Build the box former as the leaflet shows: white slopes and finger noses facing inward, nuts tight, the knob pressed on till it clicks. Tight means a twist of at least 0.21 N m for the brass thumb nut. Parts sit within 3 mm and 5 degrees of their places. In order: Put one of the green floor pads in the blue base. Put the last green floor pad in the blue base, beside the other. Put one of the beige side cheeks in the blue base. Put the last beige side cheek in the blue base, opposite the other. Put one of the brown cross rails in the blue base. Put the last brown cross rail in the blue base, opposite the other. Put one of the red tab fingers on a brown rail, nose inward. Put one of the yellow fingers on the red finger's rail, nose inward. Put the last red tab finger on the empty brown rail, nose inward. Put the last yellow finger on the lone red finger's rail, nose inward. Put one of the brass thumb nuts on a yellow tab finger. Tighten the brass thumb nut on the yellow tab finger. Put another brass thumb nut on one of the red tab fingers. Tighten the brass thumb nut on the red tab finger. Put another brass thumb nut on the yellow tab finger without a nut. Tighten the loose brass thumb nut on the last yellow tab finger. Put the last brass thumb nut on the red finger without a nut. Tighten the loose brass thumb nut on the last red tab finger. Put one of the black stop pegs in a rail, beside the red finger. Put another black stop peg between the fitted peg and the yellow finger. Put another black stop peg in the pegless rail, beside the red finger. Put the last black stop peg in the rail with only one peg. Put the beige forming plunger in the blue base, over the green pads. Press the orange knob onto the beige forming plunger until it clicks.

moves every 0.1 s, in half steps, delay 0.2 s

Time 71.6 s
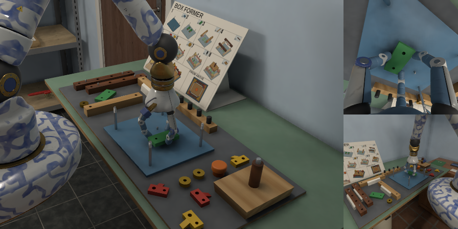C531 R496644458500600501445499584052t500468647i530519648m470519648e442520458

R500508500
R500510500
R500510500
R500506500
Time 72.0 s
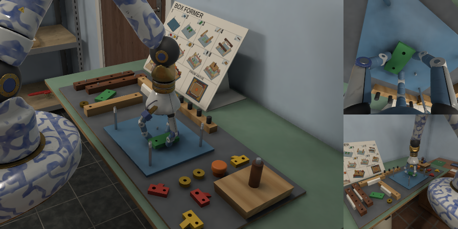C531 R496646457499600502445498583052t500468647i530519648m470519648e444521459

hold
hold
Rt500501500i500499500m500499500
Rt500501500i500500501m501500500
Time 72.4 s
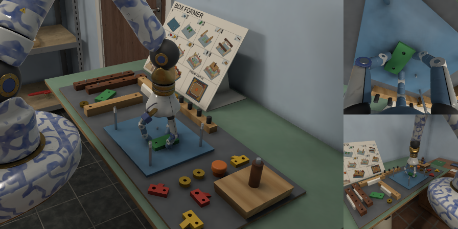C531 R496647457500600502445498583053t500468647i530519648m470519648e444522459

Rt500499500i501500500m499500500
Rt500499500i501500500m498500500
Rt500498500i502501500m497501500
Rt500498500i503501500m497501500
Rt500493499i506502499m494502499
Rt500494499i506501499m496500499
Rt500496499i503500499m499499499
Ri500498500
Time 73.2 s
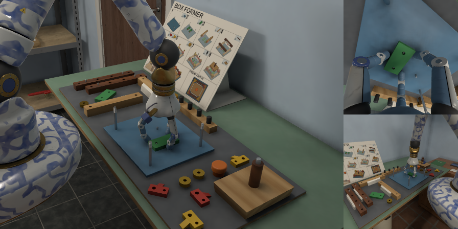C531 R496647457499600502445498583065t500460647i535522647m465522647e444522459

Ri498498500
Rt500501500
R498488502
R498470504500504500500
R493460511500520500500
R484460523500542500500
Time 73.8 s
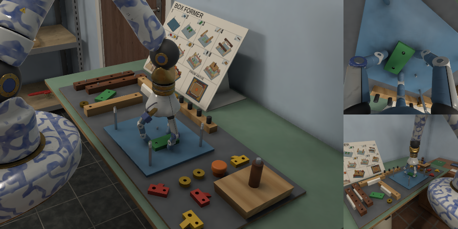C531 R496647458499600502445498583064t500460646i535520647m465521647e444521459

R475472536500560502500e450496524
R470488544500570502500e453510536
R470498550500576502500e454514540
R470500548500578502500e455516538
